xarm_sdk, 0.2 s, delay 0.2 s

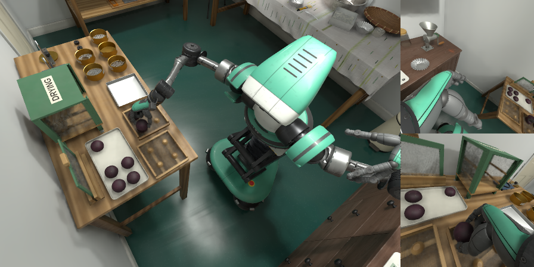R 602 -322 69, 24 22 -95, 70 -71 1, 35, tips 15 10 124, 15 73 126, 6 45 64, -10 42 57, -22 42 52. L 244 286 433, 45 -63 -63, -66 -72 24, 96, tips 15 12 123, 21 -106 124, 4 -106 125, -13 -107 122, -28 -104 102. Base. Camera 726 228 891, -34 -38 -86, -82 57 8
right.set_servo_cartesian([601.9, -322.3, 68.7, 179.6, -18.9, 44.5])
right.set_gripper_position(307)
right.move_thumb(15.3, 9.5, 124.0)
right.move_index(15.0, 73.5, 125.8)
right.move_middle(6.5, 44.9, 64.5)
right.move_ring(-10.1, 41.7, 57.3)
right.move_little(-21.8, 41.6, 52.1)
left.set_servo_cartesian([244.0, 285.7, 432.5, 159.3, -47.5, -26.9])
left.set_gripper_position(850)
left.move_thumb(15.0, 12.0, 123.1)
left.move_index(21.1, -105.6, 124.2)
left.move_middle(3.9, -106.2, 125.3)
left.move_ring(-12.6, -106.9, 121.5)
left.move_little(-28.2, -104.4, 102.2)
base.move(0.0, 0.0, 0.0)

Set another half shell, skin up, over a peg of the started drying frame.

right.set_servo_cartesian([526.7, -337.0, 56.6, 180.2, -18.5, 44.4])
right.set_gripper_position(170)
right.move_thumb(15.7, 17.7, 124.3)
right.move_index(15.8, 65.3, 124.6)
right.move_middle(6.5, 44.9, 64.4)
right.move_ring(-10.5, 41.2, 58.1)
right.move_little(-21.4, 41.6, 51.9)
left.set_servo_cartesian([243.9, 285.9, 432.3, 159.3, -47.5, -26.9])
base.move(0.1, 0.0, 0.0)
